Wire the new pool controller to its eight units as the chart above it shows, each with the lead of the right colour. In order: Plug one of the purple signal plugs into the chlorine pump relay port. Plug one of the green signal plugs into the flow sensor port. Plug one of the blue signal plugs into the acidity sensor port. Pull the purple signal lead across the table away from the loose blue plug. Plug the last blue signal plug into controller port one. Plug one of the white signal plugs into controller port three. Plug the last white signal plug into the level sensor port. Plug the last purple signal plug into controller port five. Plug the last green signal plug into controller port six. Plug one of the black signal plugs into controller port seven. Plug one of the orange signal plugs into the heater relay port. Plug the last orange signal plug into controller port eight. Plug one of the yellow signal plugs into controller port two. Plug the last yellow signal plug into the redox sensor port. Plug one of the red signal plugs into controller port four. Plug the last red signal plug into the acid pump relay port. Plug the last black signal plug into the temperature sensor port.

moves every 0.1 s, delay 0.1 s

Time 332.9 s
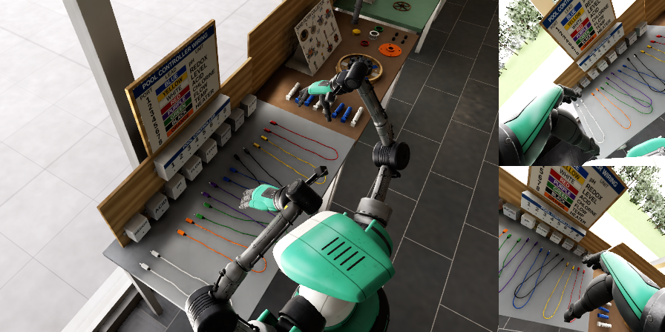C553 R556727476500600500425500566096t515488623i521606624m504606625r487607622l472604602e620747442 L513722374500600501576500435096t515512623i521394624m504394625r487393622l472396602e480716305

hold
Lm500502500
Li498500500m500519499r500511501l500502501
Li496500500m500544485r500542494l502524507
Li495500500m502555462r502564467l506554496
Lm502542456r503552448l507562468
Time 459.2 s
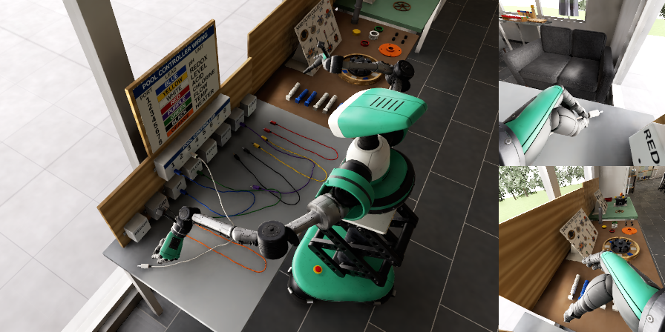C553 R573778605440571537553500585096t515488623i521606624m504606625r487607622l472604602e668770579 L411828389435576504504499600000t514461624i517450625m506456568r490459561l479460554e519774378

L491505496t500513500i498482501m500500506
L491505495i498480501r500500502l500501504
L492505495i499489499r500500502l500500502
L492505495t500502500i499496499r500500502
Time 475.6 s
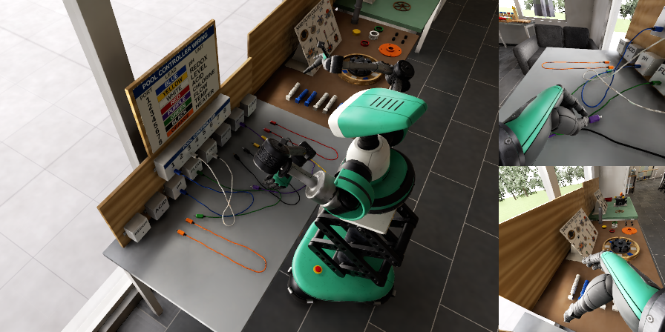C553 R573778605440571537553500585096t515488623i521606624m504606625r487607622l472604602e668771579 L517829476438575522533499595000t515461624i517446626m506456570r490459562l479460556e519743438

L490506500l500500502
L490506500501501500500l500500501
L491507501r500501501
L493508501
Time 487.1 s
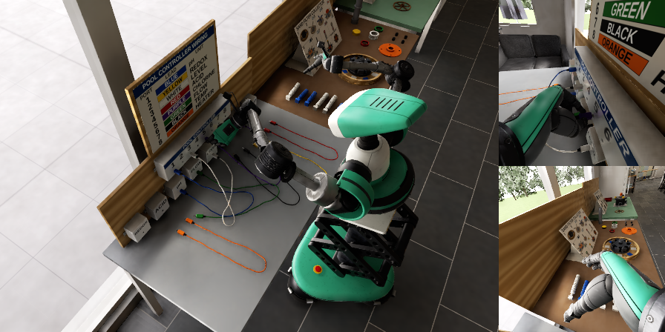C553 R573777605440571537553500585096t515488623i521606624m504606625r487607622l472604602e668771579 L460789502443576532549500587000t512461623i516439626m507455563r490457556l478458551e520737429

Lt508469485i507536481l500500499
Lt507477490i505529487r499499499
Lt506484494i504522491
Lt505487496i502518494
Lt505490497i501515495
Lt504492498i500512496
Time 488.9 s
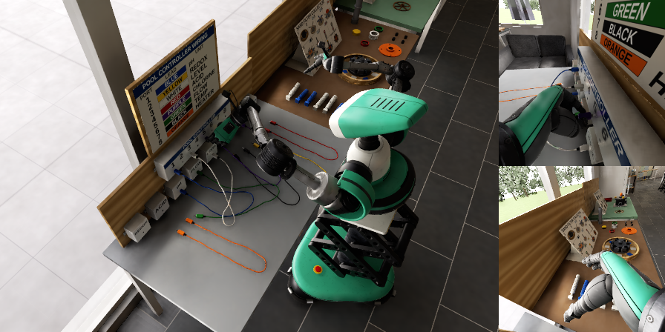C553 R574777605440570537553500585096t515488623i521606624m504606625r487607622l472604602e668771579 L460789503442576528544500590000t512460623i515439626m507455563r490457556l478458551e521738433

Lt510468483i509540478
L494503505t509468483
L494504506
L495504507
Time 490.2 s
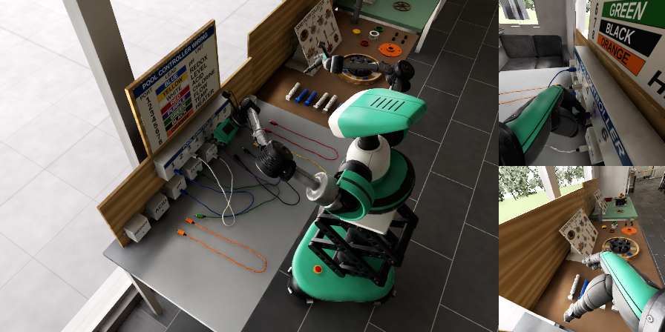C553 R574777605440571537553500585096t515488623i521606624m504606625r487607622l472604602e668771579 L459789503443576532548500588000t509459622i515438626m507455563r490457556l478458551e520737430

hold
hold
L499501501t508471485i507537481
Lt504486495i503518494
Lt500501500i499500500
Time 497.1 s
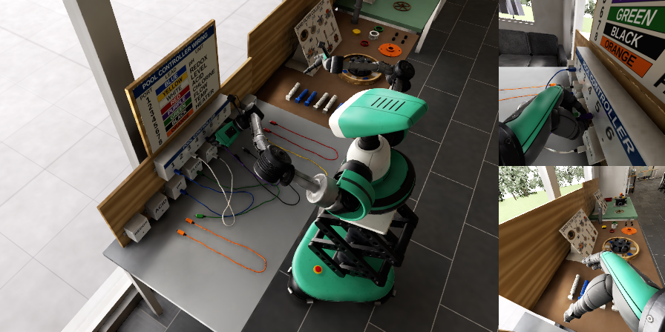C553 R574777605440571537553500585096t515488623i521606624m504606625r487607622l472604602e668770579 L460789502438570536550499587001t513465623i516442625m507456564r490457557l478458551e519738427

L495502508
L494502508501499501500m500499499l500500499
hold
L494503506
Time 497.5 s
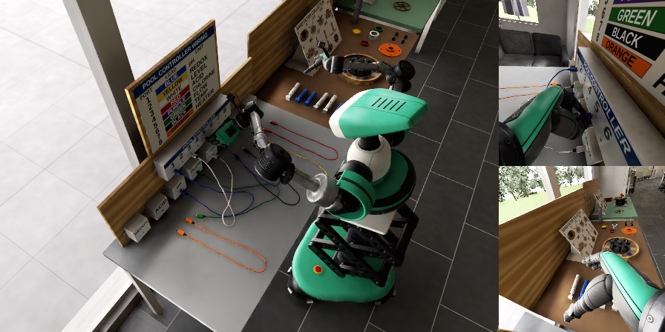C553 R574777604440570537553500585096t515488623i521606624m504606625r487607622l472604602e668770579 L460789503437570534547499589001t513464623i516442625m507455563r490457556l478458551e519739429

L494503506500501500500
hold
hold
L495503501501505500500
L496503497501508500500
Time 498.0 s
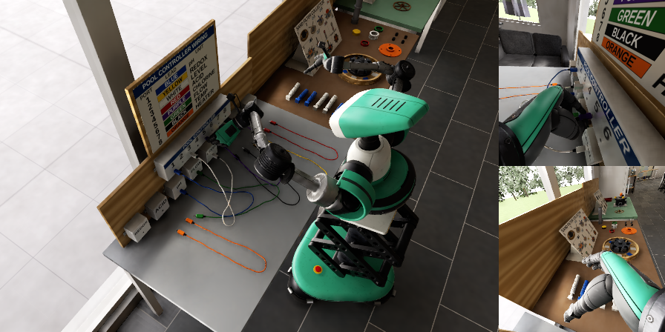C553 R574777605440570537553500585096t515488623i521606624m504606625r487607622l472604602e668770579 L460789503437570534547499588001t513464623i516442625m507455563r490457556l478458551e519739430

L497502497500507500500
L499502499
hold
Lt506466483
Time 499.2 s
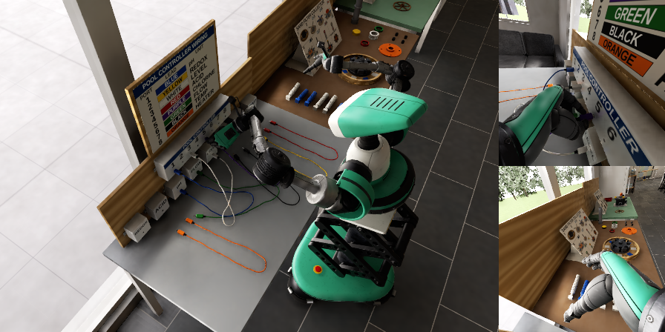C553 R573777605440571537553500585096t515488623i521606624m504606625r487607622l472604602e668770579 L460790502439569539554500584002t513465623i516442626m507455563r490457556l478458551e518738424

Lt502494498i501509497
Lt502494499i501507498
Lt502493498m500501501r500500501l500501501
L500501501t503482494i503517493m500501503r500501502l501501502
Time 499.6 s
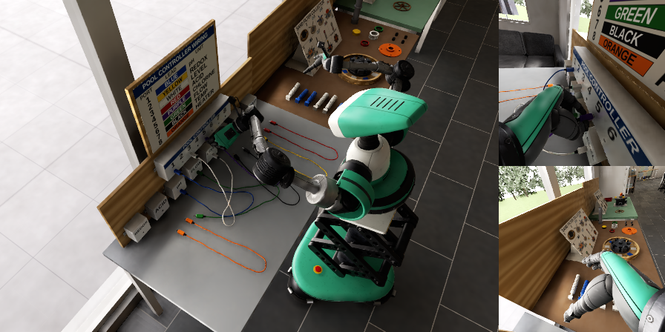C553 R573777605440571537553500585096t515488623i521606624m504606625r487607622l472604602e668770579 L460790502439570539554500584004t513467624i516442626m507455563r490457556l478458551e518738424

L500501502500499500500t505470487i506529486
L500501502500498500500t506464482i508536480m500500501
L499501502i508535479m500499499r500499499l500499499
L498501503500499500500t506465482i508536479m500499498
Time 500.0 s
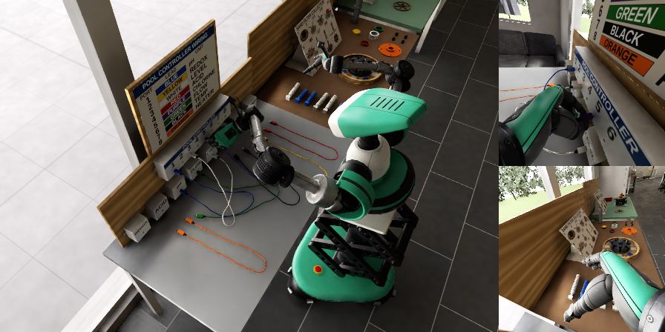C553 R573777605440571537553500585096t515488623i521606624m504606625r487607622l472604602e668770579 L460790502439569538552499585001t513465623i516443625m507456565r490458558l479459552e518739425

L497502505500498500500
L496502507500497500500r499500499
L495502509500497500500
L494502508
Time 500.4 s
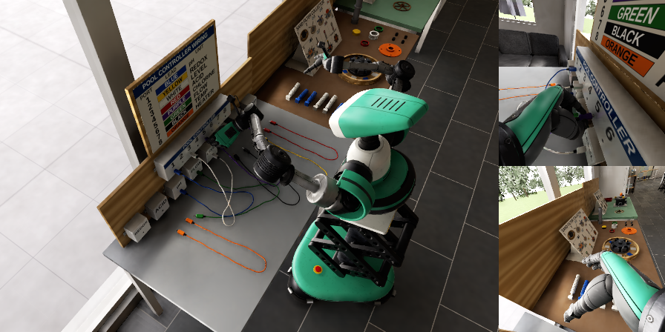C553 R574777605440570537553500585096t515488623i521606624m504606625r487607622l472604602e668770579 L460790502437570535548499588001t512464623i516442626m507455563r490457556l478458551e519739428

L493502508501499500500
hold
L494504506
hold
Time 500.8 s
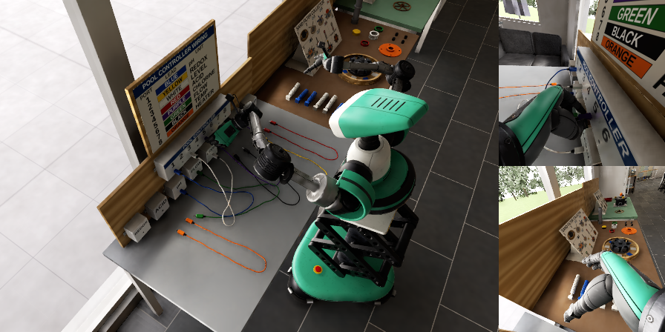C553 R574777605440570537553500585096t515488623i521606624m504606625r487607622l472604602e668770579 L459790503436569534546499589000t511463622i516441626m507455563r489457556l478458551e519740430

L497504506t508468484i508538478m500500499
hold
L496504506
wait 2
L497504504500502499500
L499503502500504499500
L499502500500506500500
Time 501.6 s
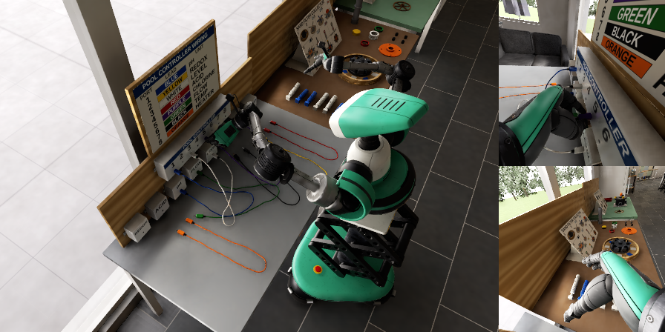C553 R574777605440570537553500585096t515488623i521606624m504606625r487607622l472604602e668770579 L459790503437569534547499589000t511463622i516441626m507455563r489457556l478458551e519740430

L499502499500507500500
L500501499
L501501500
hold
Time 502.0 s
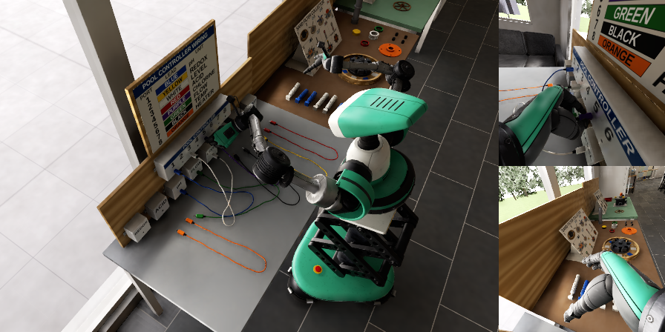C553 R574777605440571537553500585096t515488623i521606624m504606625r487607622l472604602e668770579 L459790502439569538553499585000t513464623i516442626m507455563r489457556l478458551e518739425

hold
hold
Lt502482494i503521492
L500501501500501500500t499500500i500501500
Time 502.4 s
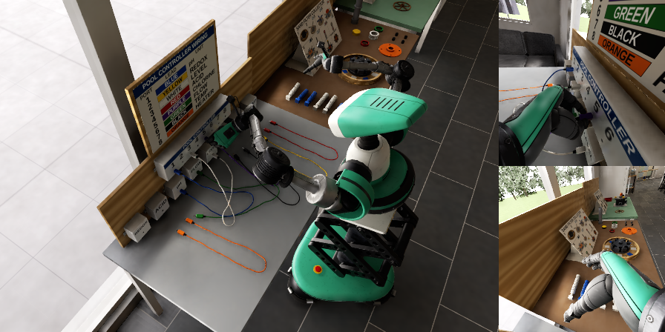C553 R573777605440571537553500585096t515488623i521606624m504606625r487607622l472604602e668770579 L459790502439569538553499585001t513464623i516442626m507455563r489457556l478458551e518739425

Lt500501500i500499500
Li500499500
Lt500501499i500499499
Lt500502499i500498499
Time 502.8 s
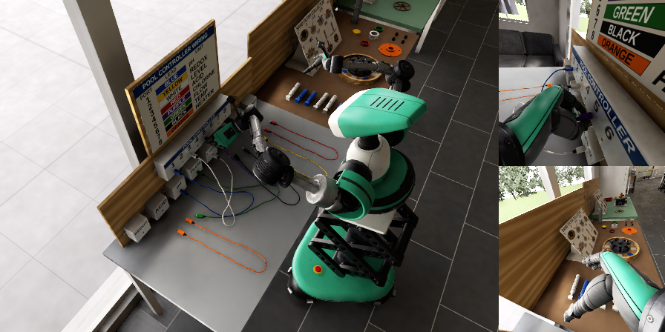C553 R573777605440571537553500585096t515488623i521606624m504606625r487607622l472604602e668770579 L459790503439569539553499585004t513466623i515439626m507455562r489457556l478458551e518739425

Lt501507500i500494499m500501504r500501502l501502502
Lt502507501i500493499r500502506l500501503
Lt502504502i500496500m500501508r500501505l501502506
Lm500500505
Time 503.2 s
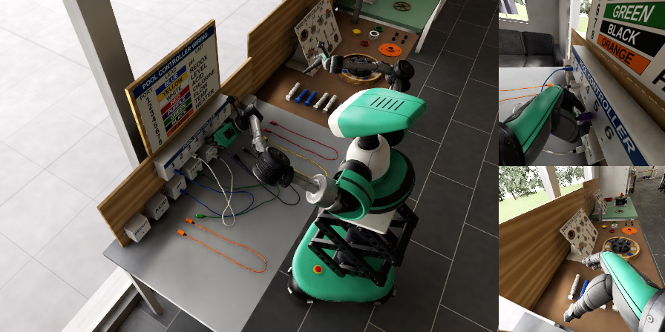C553 R573777605440571537553500585096t515488623i521606624m504606625r487607622l472604602e668770579 L459790503440569539554499584013t514472623i516433625m507456566r490459560l478460554e518739425

Li500501501r500500502l500500503
L502497498m499500502r500500502l500500502
L506494496m499500502l500500502
L512489493r500500502
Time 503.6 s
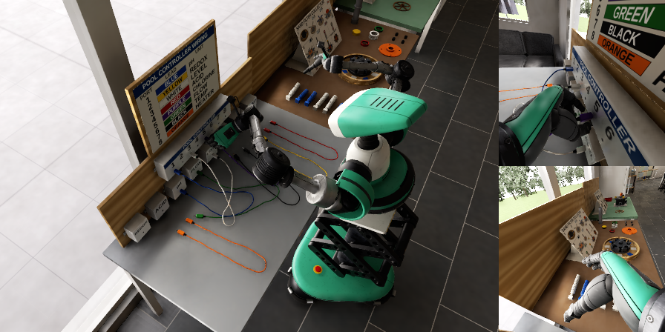C553 R573778605440571537553500585096t515488623i521606624m504606625r487607622l472604602e668770579 L459790502439569539554499584013t515472624i516433626m507456570r490459563l478460558e518739425

L518484488m500500502
L525483484m500500502r500500502
L531487480r500501501
L529492481t500501500
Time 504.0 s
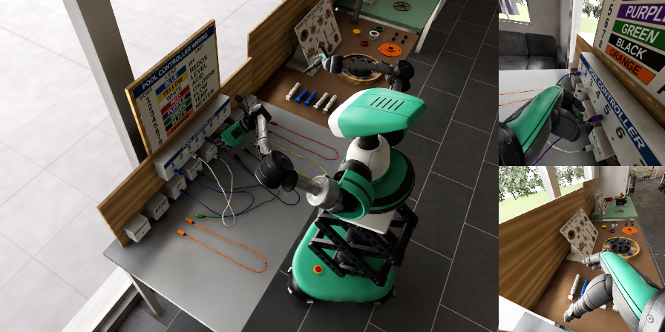C553 R573778605440571537553500585096t515488623i521606624m504606625r487607622l472604602e668770579 L468783497439569539554499584013t515472624i516433626m506456573r490459565l478460559e520735419

L521495486m500500501r500501501
L512498493
L505499497
hold
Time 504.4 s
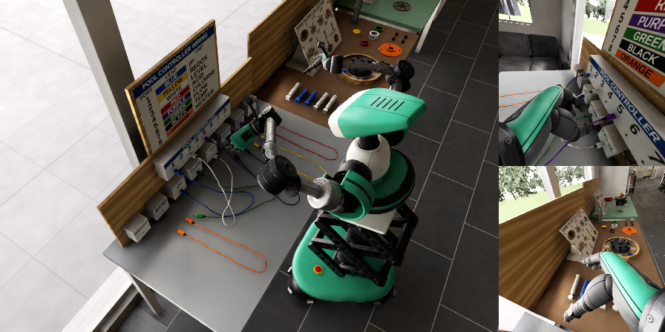C553 R573777605440571537553500585096t515488623i521606624m504606625r487607622l472604602e668770579 L476782492439569539554499584014t515473624i516433626m506456574r490460566l478460559e522733412

hold
L503501492500498499500t500497500i499504500
L506502482499496499500t500495500i500507500
L508504468499492499500t500495500i500507500
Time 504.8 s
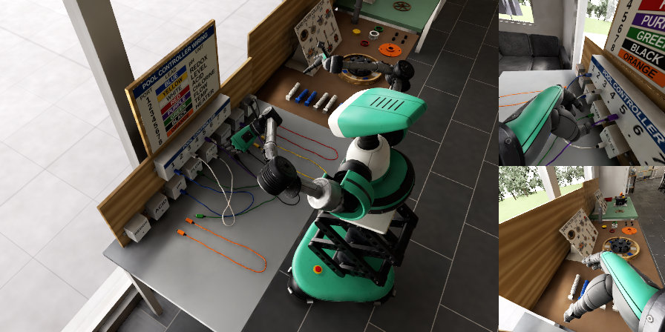C553 R573778605440571537553500585096t515488623i521606624m504606625r487607622l472604602e668770579 L477782489439570538552499586012t515472624i515435626m506456574r490460566l478460559e522733411

L507506459500489498500t500495500i501507499
L497508455500488497500t500496500i501507500
L486509455499487497500t500496500i501506500e501508474
L478509456498486497500t500496500i500506500e500511478
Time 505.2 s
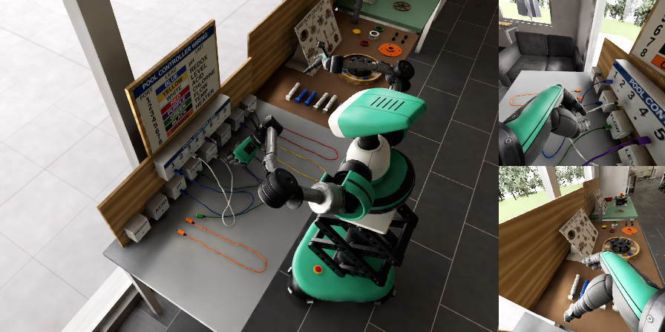C553 R573777605440571537553500585096t515488623i521606624m504606625r487607622l472604602e668770579 L477785472436572528538498592001t515466624i516443626m506456574r490460566l478460559e522736401

L475509459499486497500t500495500i500505499e495520478
L474513460499487497500t500495500
L475517461499487498500t500495500
L479527467499489499500t500497500i500501500
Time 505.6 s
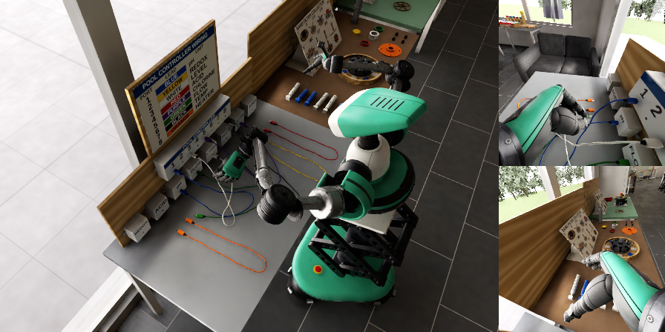C553 R573777605440571537553500585096t515488623i521606624m504606625r487607622l472604602e668770579 L466790453435575515519498598000t515461625i517448626m506456574r490460566l478460559e521743392

L483536475499491499500t501490496i502511496m500500499r500500499
L489545484499494499500t502485494i503516494m500500497r500500497l501500497
L495548492t502483493i503518492
L499546497t501493498i501508497m500500497r500500497
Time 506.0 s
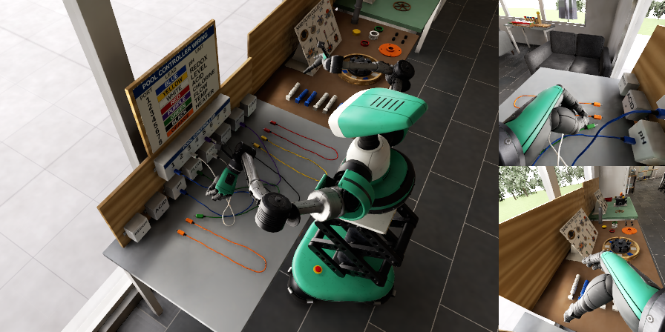C553 R573778605440571537553500585096t515488623i521606624m504606625r487607622l472604602e668770579 L459807443435576506508499600000t515459624i518450625m506456572r490460564l479460558e519750389

L500541500t500497499i499504499m500500497r500500497l501500498e491519506
L500534500t500497499i499503499m500500497l500500498e492518506
L500528500m500500497r500499498e494516503
L500519501t501497498l500499499e496512500
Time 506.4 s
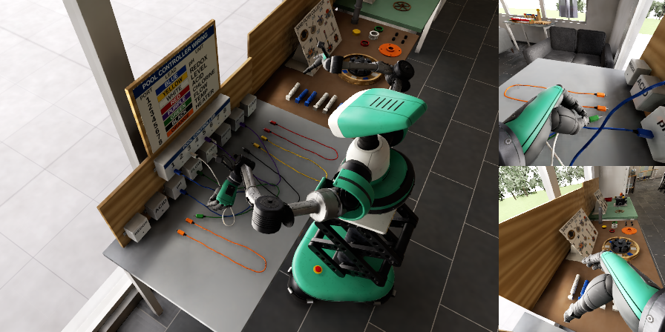C553 R573778605440571537553500585096t515488623i521606624m504606625r487607622l472604602e668771579 L459823443435576506508499600000t515460624i517449626m506456569r490460561l479460555e515757392

L501512500e497510500
L501505500r500499500e499505499
Li501503499
Lm500500501
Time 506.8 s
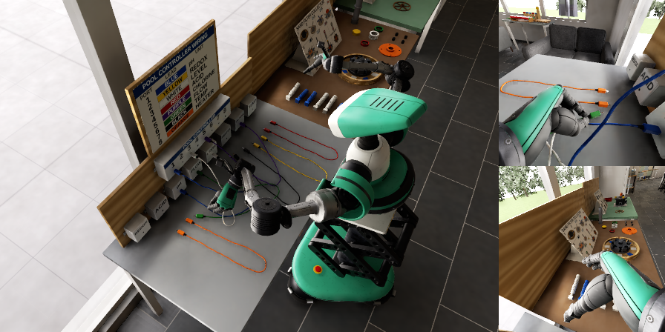C553 R573778605440571537553500585096t515488623i521606624m504606625r487607622l472604602e668771579 L459828443435576506508499600000t515461624i517450625m506456567r490459561l479459554e514761392

Lt500496499l500500501
L499500499
L497502498t500501500i500498500m500500501r500500501
L494504497t500508500i499489501m500500504r500501503l501502503
L492506497t500513500i498482501m500500506r500501505
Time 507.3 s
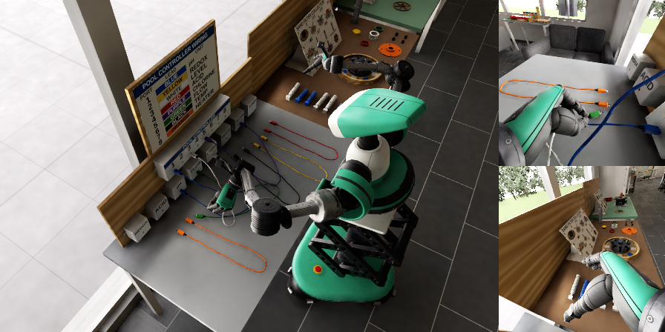C553 R573777605440571537553500585096t515488623i521606624m504606625r487607622l472604602e668771579 L459828443435576506508499600000t515461624i518449625m506456568r490459561l478459555e514762392

L491506497500499500500i497486500l501501503
L491506497l500500502
L491506497e499508499
L491506496l500500501e499510498
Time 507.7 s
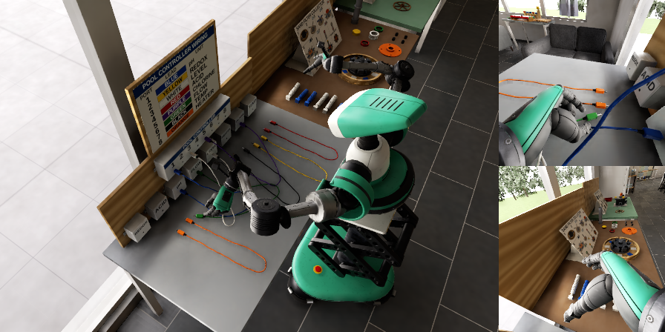C553 R573778605440571537553500585096t515488623i521606624m504606625r487607622l472604602e668771579 L455831442435576506507499600013t514473624i515433626m506456574r490460566l479461559e513763393

L492506496500500501500t500500501e499508499
L493507497
L494508498t501499501i500501500
L496510499
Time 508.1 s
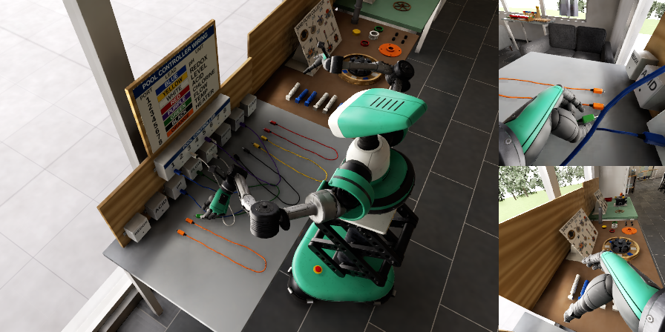C553 R573778605440571537553500585096t515488623i521606624m504606625r487607622l472604602e668771579 L451834440435576505507499600014t515474624i515433626m506456574r490460566l479461559e513766392

L498511499t500499500
L499511499
L499509500
Lt499499499
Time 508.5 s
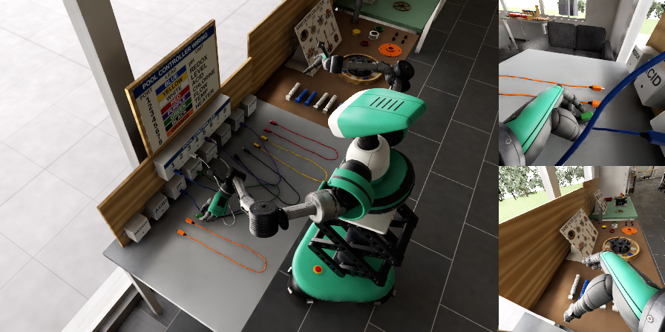C553 R573777605440571537553500585096t515488623i521606624m504606625r487607622l472604602e668771579 L450838440435576505507499600013t516473625i515434626m506456574r490460566l479461559e512768393

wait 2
Lt496499500
L500502498t497498500i500503500
L500501496t497496500i500505500
L500499495t498495500i500506500e502502494
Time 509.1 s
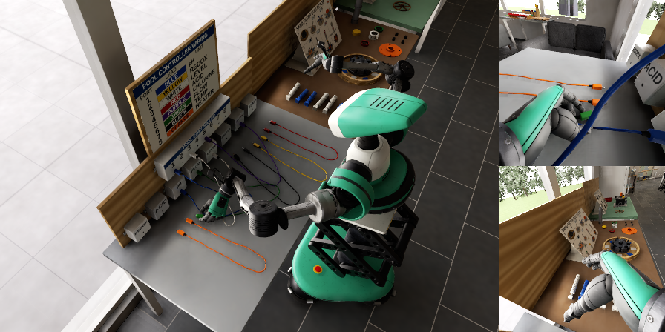C553 R574778605440571537553500585096t515488623i521606624m504606625r487607622l472604602e668771579 L450839440434575506507499600013t517473624i515435626m506456574r490460566l479461559e512768394

L501499495t498494500i501506500e502503494
L501500497t498494500i501506500e501502497
Lt498494500i501506500
Lt497492499i500506500
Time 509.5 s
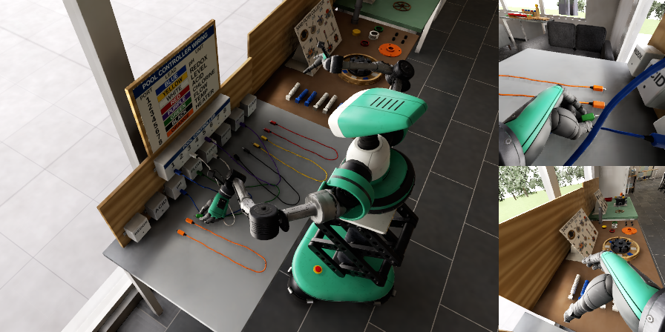C553 R573778605440571537553500585096t515488623i521606624m504606625r487607622l472604602e668770579 L450839439435576506507499600007t518471625i516442626m506456574r490460566l479461559e513769392

Lt497495498i500503499
Lt498487497i501511497m500500499r500500499l500500499
Lt499481494i503518493m500500497r500500497l500500497
Lt499476493i503519492l501500497
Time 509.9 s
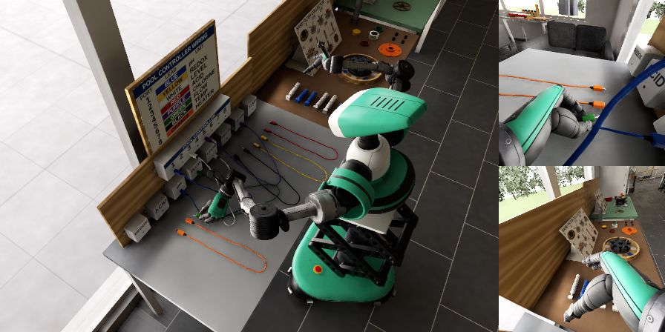C553 R573778605440571537553500585096t515488623i521606624m504606625r487607622l472604602e668770579 L450839439435575506507499600005t517470625i516445626m506456574r490460566l479461559e513769392

Lm500500497r500500497
Lm500500497r500500497l501499497
Lt501473492m500500497
Lt502472492m500500497r500500497
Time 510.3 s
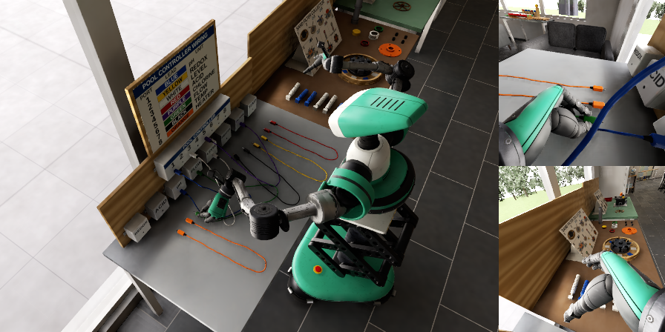C553 R573778605440571537553500585096t515488623i521606624m504606625r487607622l472604602e668770579 L450838439434575506507499600003t515471626i527451625m506456570r490460562l479461556e513769392

Lm500500497r500500497l500500498
L501500499
L501493499t503472492i493514494m500500497r500499497l500499498
L501484499
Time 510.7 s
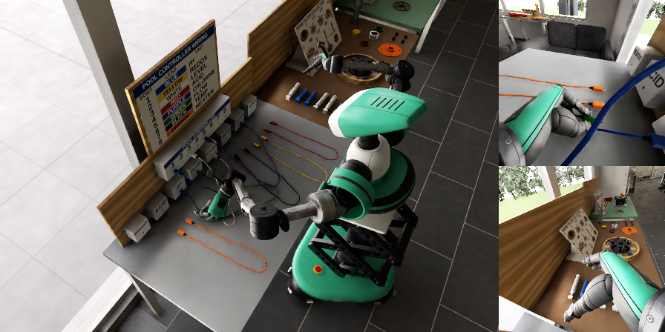C553 R573778605440571537553500585096t515488623i521606624m504606625r487607622l472604602e668770579 L450838439434575506507499600002t514470626i527451625m506456567r490460559l479460553e513769392

L500477500t506473492i496517492m500500497l500499499
L500474500
L500479500i504521492m500499498r499499499l500499499
L500487500
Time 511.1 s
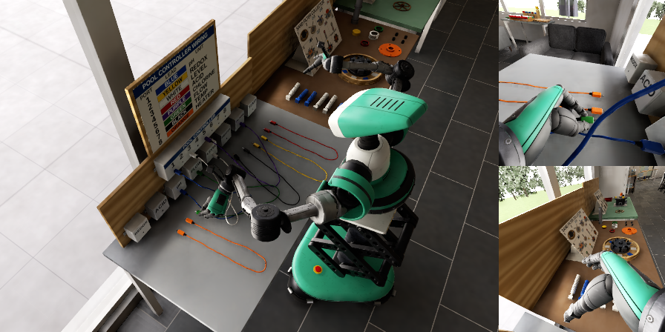C553 R573777605440571537553500585096t515488623i521606624m504606625r487607622l472604602e668770579 L450830438435576505507499600002t510468626i516446626m506456563r490459557l479459552e514766389

L499494501
Lr500498499
L500499500
hold
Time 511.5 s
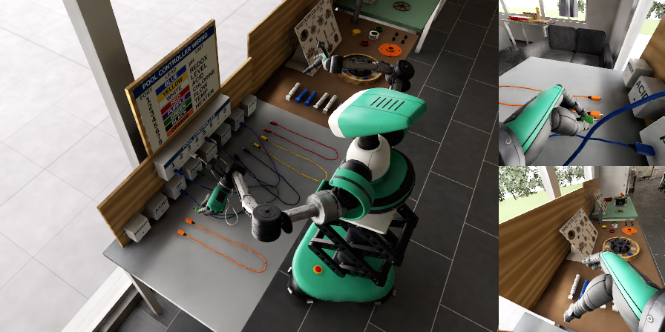C553 R573778605440571537553500585096t515488623i521606624m504606625r487607622l472604602e668770579 L450826439435576505507499600003t510469626i516447626m506455562r490458556l478458551e514765389

hold
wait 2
L499509498
L498518496
L498523496
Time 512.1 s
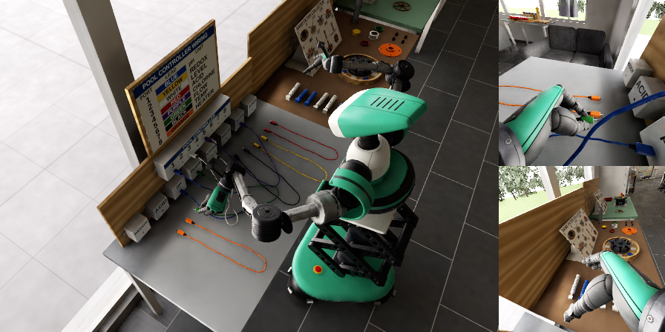C553 R573778605440571537553500585096t515488623i521606624m504606625r487607622l472604602e668770579 L450827439435576505507499600003t510469626i516447626m506455562r490457556l478458551e514766389

L498522497
L499517498
L500511499
L501506500
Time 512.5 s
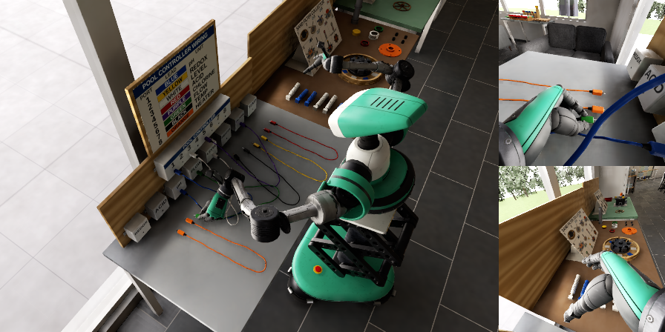C553 R573778605440571537553500585096t515488623i521606624m504606625r487607622l472604602e668770579 L449837437435576505507499600003t510469626i516447626m506455562r490457556l478458551e513769390

hold
hold
L500502500
Lt504480494i503516494
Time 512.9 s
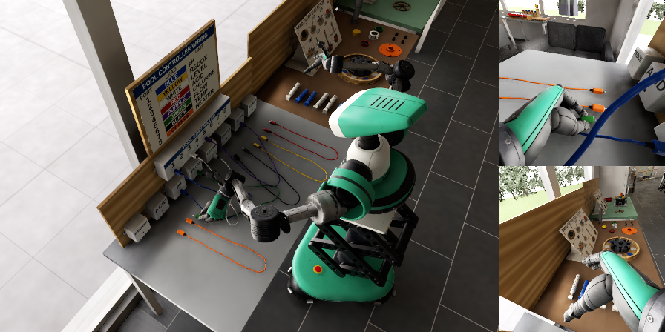C553 R573777605440571537553500585096t515488623i521606624m504606625r487607622l472604602e668770579 L449838437434575505507499600003t511469626i516447626m506455562r490457556l478458551e513769390

Lt501493499i501505499
Lt500501500i499500500
Lt500502500i499500500
Lt500502500i500499500
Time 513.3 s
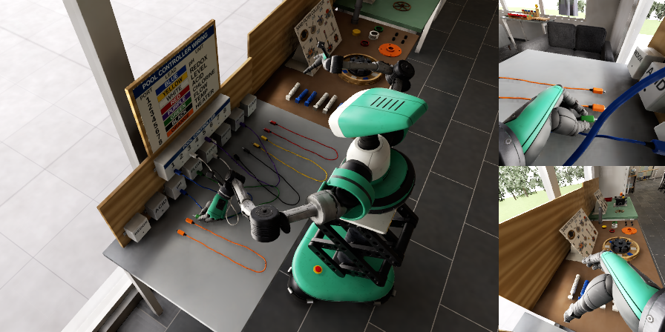C553 R573778605440571537553500585096t515488623i521606624m504606625r487607622l472604602e668770579 L449838437435575505507499600005t511469626i517445627m506455562r490457556l478458551e513769390

Lt500502500i500498500
Lt500504499i499494499m500501502r500501501l500501501
Lt501506498i498487498m500501506r500501502
Lt502506497i498483498m500501504r500502506l501502505
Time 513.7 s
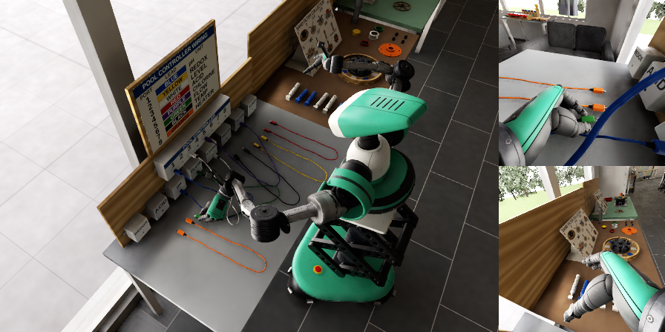C553 R573778605440571537553500585096t515488623i521606624m504606625r487607622l472604602e668770579 L449838437435576505507499600008t512472626i516444627m506455563r490457556l478458551e513769390

Lt503505498i499492499m500501507r500501504l500501504
Lt502499499i500499500m500500505r500501507l501501506
Lt501497501m500500505
Lt500496501r500501504l501501504
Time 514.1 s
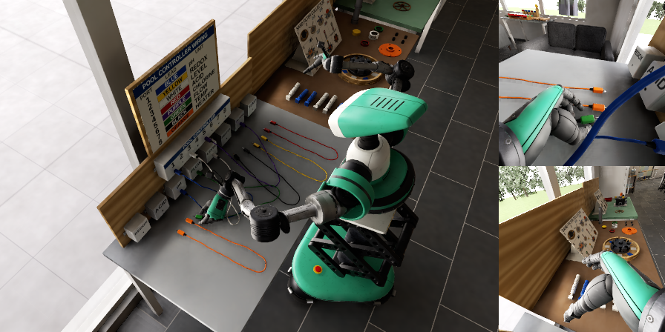C553 R573778605440571537553500585096t515488623i521606624m504606625r487607622l472604602e668770579 L449838437435576505507499600019t515477624i514430625m506457569r490459561l478460555e513769390

Lm500500502r500500502
Lm500500502
Lr500500501
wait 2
L500500501500502500500
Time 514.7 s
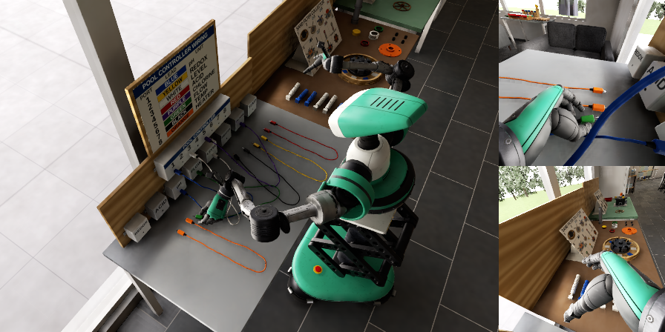C553 R573778605440571537553500585096t515488623i521606624m504606625r487607622l472604602e668770579 L449838437435576505507499600014t515473625i515433625m506457574r490460566l479461560e513769390

L501500501500504500500
L501500501500506500500
L501501502500506500500
L501502502500505500500
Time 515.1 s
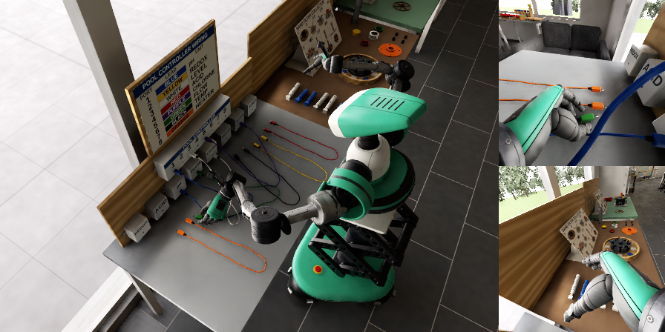C553 R573778605440571537553500585096t515488623i521606624m504606625r487607622l472604602e668770579 L449838438435576509513499599014t515473625i515433625m506457574r490460566l479461560e514769389

L501503501e502505494
Le501506496
hold
L500501500500500500500t499499499
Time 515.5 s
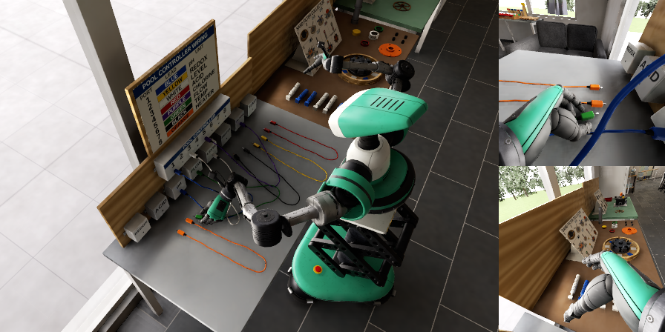C553 R574778605440571537553500585096t515488623i521606624m504606625r487607622l472604602e668770579 L449839438435576512517499599013t516473624i515433625m506457574r490460566l479461560e514771387

Lt499494499i500504500m500500499r500500499l500500499
L499501499t500490497i501509498m500500497r500500497l500500497
L498500498t501486496i502514496l501500497
L498499498t501487496i502513496m500500497r500500497
